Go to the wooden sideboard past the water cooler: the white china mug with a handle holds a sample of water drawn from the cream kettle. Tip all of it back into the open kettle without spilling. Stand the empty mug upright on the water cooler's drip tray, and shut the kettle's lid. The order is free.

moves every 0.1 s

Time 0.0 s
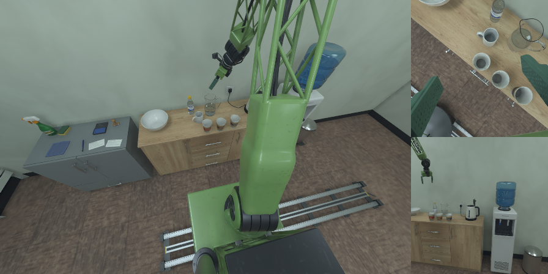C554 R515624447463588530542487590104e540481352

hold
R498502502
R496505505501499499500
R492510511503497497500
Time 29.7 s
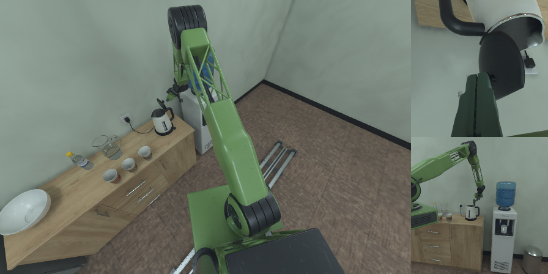C554 R419687477438577517475500403000e484543406

R489501490
R485502485499499500500
R483503483
R482503482
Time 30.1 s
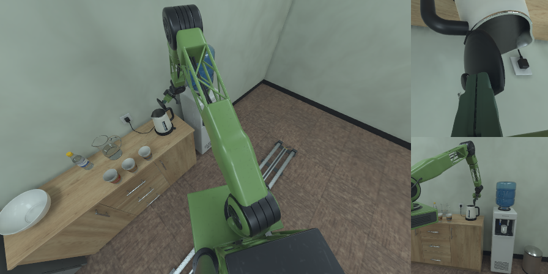C554 R413688471438577515475499403000e480543404

R482504481
R482507481
R483510483
R484513484
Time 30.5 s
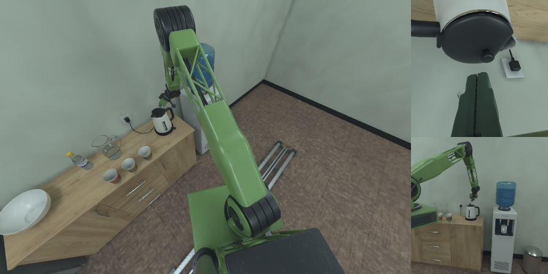C554 R405690463438577515475500403000e473543401

R486516486
R487519487
R489520490
R492519492
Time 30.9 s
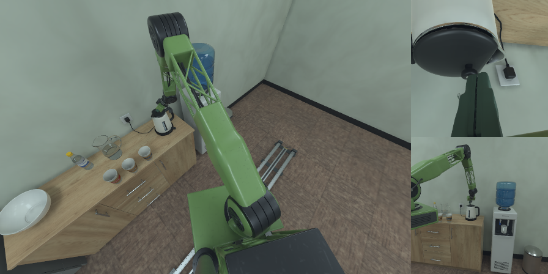C554 R400698458438577515475499403000e467548401

R495515495
R497510497
hold
hold
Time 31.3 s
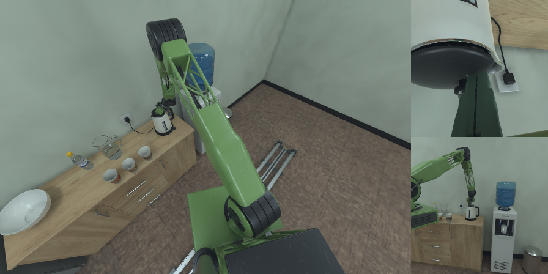C554 R398703456438577515475499403000e464551401

hold
R500502500
R500504500
R500505500
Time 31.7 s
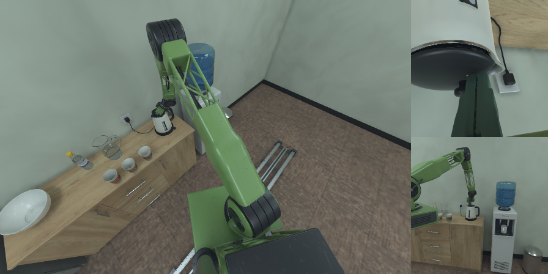C554 R398704456438577515475499403000e464552402

R500506500
R500506500
R500506500
R500506500
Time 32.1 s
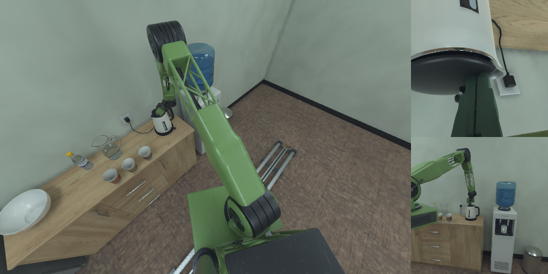C554 R398706456438577515476500403000e464553403

R500508500
R500510500
R500510500
R500501501500500500500
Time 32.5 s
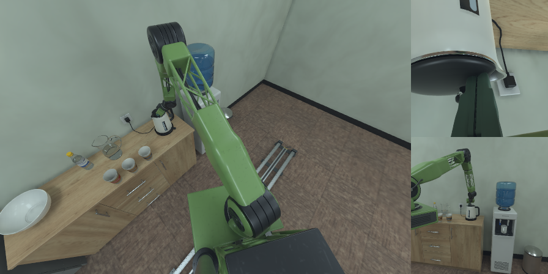C554 R398706457437576516476500403000e463555403

R500501500
hold
hold
hold
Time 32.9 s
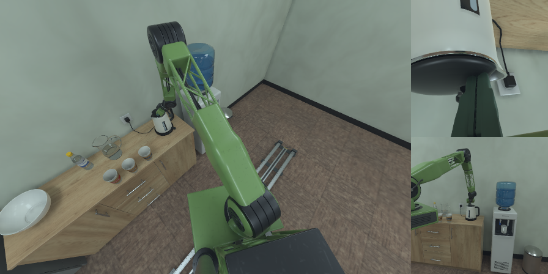C554 R398706456437576516476500403000e464554403

hold
R503498499
R506494498500500499510
R512485497500500500507
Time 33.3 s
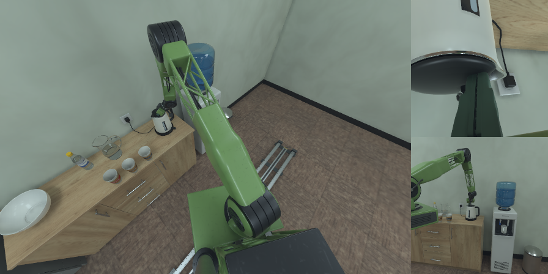C554 R399705456438577516476500403003e465553402

R518479496500500500512
R529476495
R539477494499500500529
R548481495
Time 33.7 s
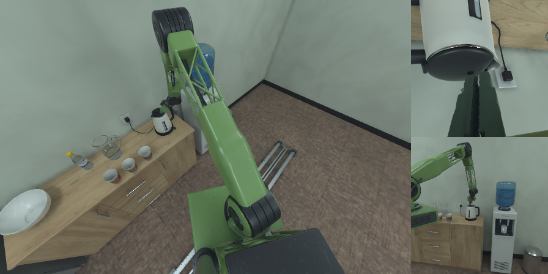C554 R411696454437576516475500403004e474542401

R553486495500500500540
R555489495500500500540
R556490495500500500540
R556491496500500500540
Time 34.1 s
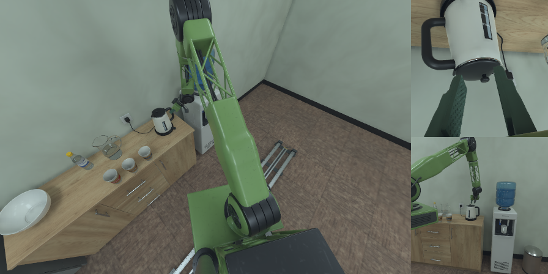C554 R435690452437576516475500403042e490534402

R555491496500500499540
R553491496499500499533
R549492496499500500529
R541494497
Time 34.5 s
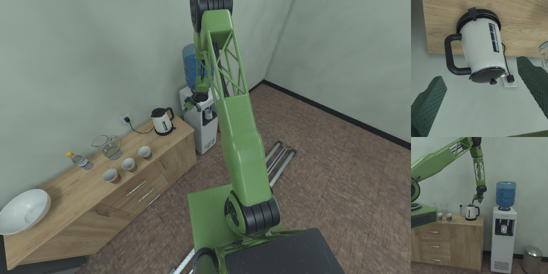C554 R458686450438576516475500403099e507528404

R531495498500499500504
R521496499
R513498499
R506500499
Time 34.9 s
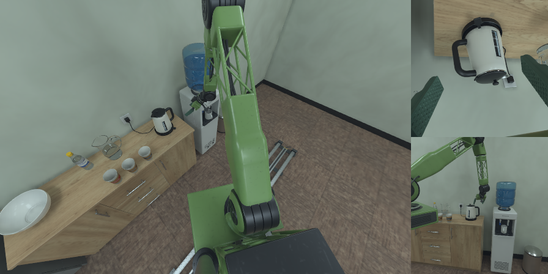C554 R468684449437576516476500403103e515526404

hold
R500500500
hold
hold
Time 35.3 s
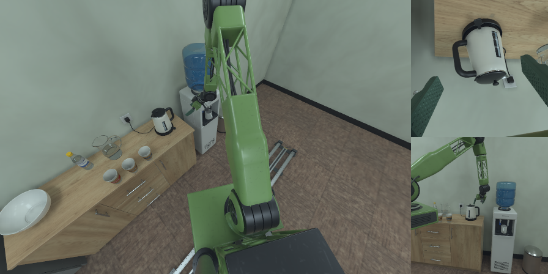C554 R469684449437576516476500403103e515526404

hold
hold
hold
hold
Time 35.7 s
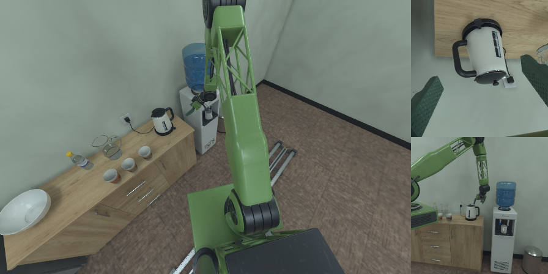C554 R469684449437576516476500403103e515526404

hold
hold
hold
hold
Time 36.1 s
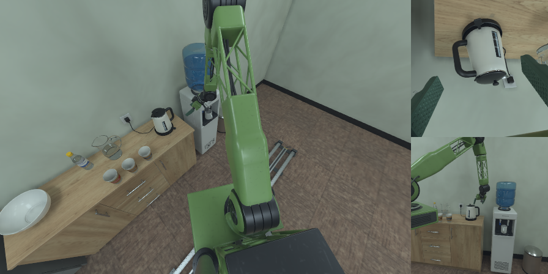C554 R469684449437576516476500403103e515526404

hold
hold
hold
hold
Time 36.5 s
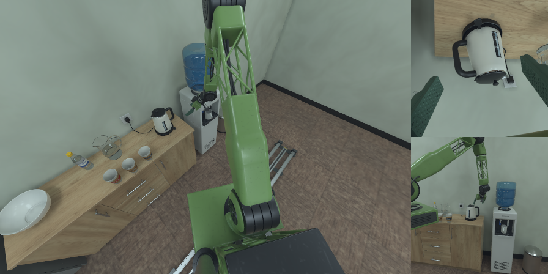C554 R469684449437576516476500403103e515526404

done
